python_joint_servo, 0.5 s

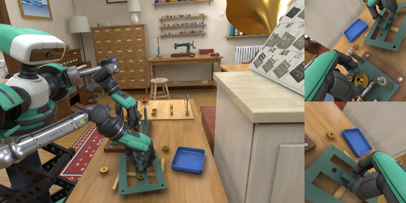R joints 87 68 -62 110 70 -66 26, 597 -260 42, 2 1 -100, 97 26 2, 8, tips 15 33 124, 22 57 126, 6 56 125, -11 43 56, -22 42 51. L joints 119 25 -89 110 67 -76 68, 520 -57 83, -1 -1 -100, -93 36 0, 25, tips 15 -27 124, 24 -67 125, 7 -67 125, -10 -40 66, -22 -39 60. Torso joints 113. Base. Camera 690 -790 435, -8 94 -33, 100 7 -6
right.servo_j([1.519, 1.193, -1.075, 1.914, 1.216, -1.152, 0.457])
right.gripper.move(0.008)
right.move_thumb(0.015, 0.033, 0.124)
right.move_index(0.022, 0.057, 0.126)
right.move_middle(0.006, 0.056, 0.125)
right.move_ring(-0.011, 0.043, 0.056)
right.move_little(-0.022, 0.042, 0.051)
left.servo_j([2.069, 0.444, -1.553, 1.921, 1.175, -1.327, 1.185])
left.gripper.move(0.025)
left.move_thumb(0.015, -0.027, 0.124)
left.move_index(0.024, -0.067, 0.125)
left.move_middle(0.007, -0.067, 0.125)
left.move_ring(-0.010, -0.040, 0.066)
left.move_little(-0.022, -0.039, 0.060)
torso.move(0.113)
base.move(0.000, 0.000, 0.000)

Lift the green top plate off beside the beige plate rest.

right.servo_j([1.496, 1.204, -1.079, 1.924, 1.200, -1.113, 0.457])
right.gripper.move(0.000)
right.move_thumb(0.016, 0.056, 0.115)
right.move_index(0.021, 0.043, 0.120)
right.move_middle(0.005, 0.044, 0.119)
right.move_ring(-0.011, 0.044, 0.055)
left.servo_j([2.052, 0.447, -1.566, 1.931, 1.150, -1.317, 1.198])
left.move_index(0.023, -0.066, 0.125)
left.move_little(-0.021, -0.039, 0.059)
